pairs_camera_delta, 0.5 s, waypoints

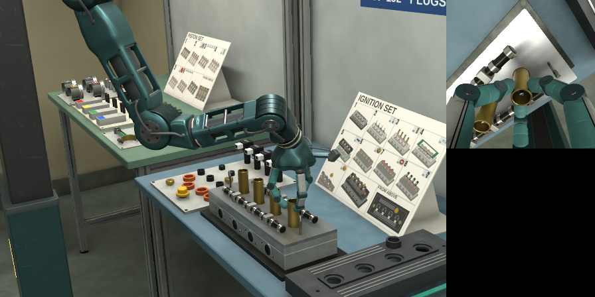R 163 125 1432, 5 94 33, -71 27 -66, 20, tips 0 -17 151, 16 9 151, -17 10 152. Base. Camera 715, -6 -94 -33

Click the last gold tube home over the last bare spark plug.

position x=+1 y=-3 z=+0 rotation rx=+0.0 ry=-0.1 rz=+0.2 grip=-13 thumb thumb_x=+0 thumb_y=+2 thumb_z=-1 index index_x=-3 index_y=-2 index_z=-1 middle middle_x=+3 middle_y=-2 middle_z=-1 | base forward=+0 left=+0 turn_left=+0.0
